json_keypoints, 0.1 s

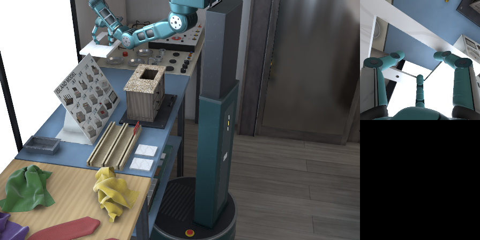R 619 -135 252, 0 0 -100, -20 98 0, 71, tips 0 -47 153, 37 21 152, -37 21 152. Base. Camera -710 1592 1120, 38 -75 -54, -89 -45 1
{"arm": {"points": [618.9, -134.9, 371.7, 628.4, -179.8, 251.8, 609.8, -90.4, 251.6], "thumb": [0.0, -47.2, 152.7], "index": [36.9, 21.3, 152.2], "middle": [-36.5, 21.1, 152.1]}, "base": [0.0, 0.0, 0.000]}

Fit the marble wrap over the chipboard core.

{"arm": {"points": [618.6, -135.3, 372.3, 634.8, -211.8, 252.4, 602.9, -59.0, 252.2], "thumb": [0.0, -47.4, 152.8], "index": [78.8, 45.2, 145.2], "middle": [-78.6, 45.1, 145.1]}, "base": [-6.5, 0.0, -0.001]}
